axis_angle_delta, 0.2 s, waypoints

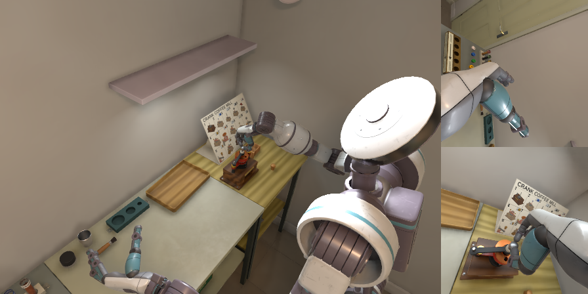R 666 -318 1004, -1 0 -100, 94 -33 -1, 8, tips 24 36 133, 27 74 136, 9 56 79. L 540 543 1252, 88 -47 11, -47 -80 36, 119, tips 21 14 152, 30 -130 154, 6 -130 154. Base. Camera 38 754 2001, 46 -63 -63, -79 -62 4

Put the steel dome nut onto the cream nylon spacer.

right position: 0.1 0.0 -0.2; rotation: -0.88 -0.47 0.02 0.7; gripper: 0.0; thumb: 0.1 0.6 -0.2; index: 0.1 -0.5 -0.3; middle: 0.0 0.0 0.0
left position: 0.0 0.0 0.0
base: 0.0 0.0 0.0
